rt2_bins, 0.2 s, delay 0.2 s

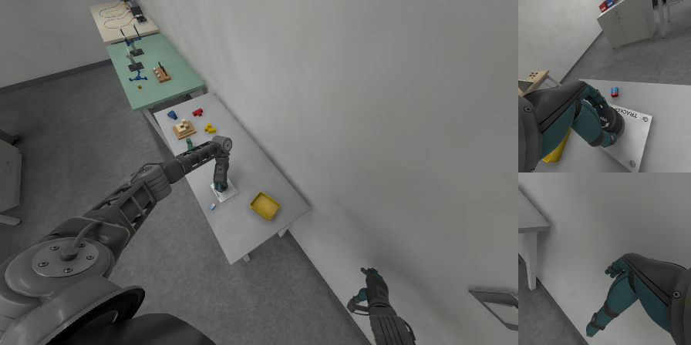R 413 -268 122, -1 0 -100, 100 0 -1, 96, tips 15 -12 123, 21 106 124, 4 106 125, -13 107 122. L 428 449 71, 0 0 -100, 85 52 0, 50, tips 15 -15 124, 24 -80 125, 6 -80 125, -10 -40 63. Base. Head 37 59. Camera 214 41 876, 41 31 -86, 60 -80 0

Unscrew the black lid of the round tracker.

0 128 128 128 128 128 128 0 128 128 128 128 128 128 128 128 128 128 128 128 128 128 128 128 128 171 163 128 128 128 128 128 128 128 128 128 128 128 126 128 128 128 128 128
